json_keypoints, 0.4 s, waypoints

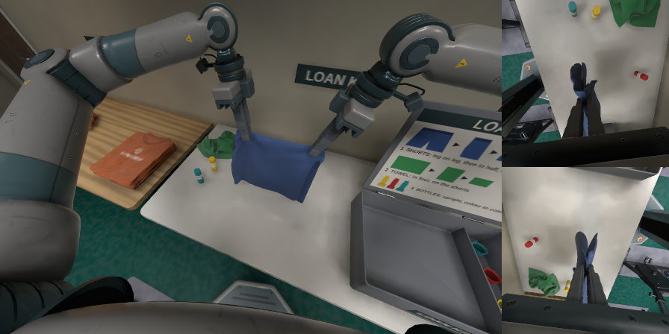R 494 -127 364, 7 29 -96, -97 25 0, 8. L 537 70 363, -5 -20 -98, 97 -25 0, 8. Base. Head 7 49. Camera 134 9 684, 65 8 -75, 12 -99 0
{"right": {"points": [485.4, -161.4, 478.3, 507.2, -130.3, 363.6, 480.4, -123.5, 363.7]}, "left": {"points": [543.0, 94.0, 480.2, 550.9, 66.8, 362.7, 523.3, 74.0, 362.7]}, "base": [0.0, 0.0, 0.000], "head": [0.121, 0.851]}

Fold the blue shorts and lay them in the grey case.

{"right": {"points": [484.9, -161.5, 502.5, 505.9, -130.4, 387.8, 480.7, -123.9, 387.9]}, "left": {"points": [542.8, 94.5, 505.6, 548.6, 67.9, 388.1, 525.2, 74.0, 388.1]}, "base": [-0.1, 0.0, 0.000], "head": [0.121, 0.850]}
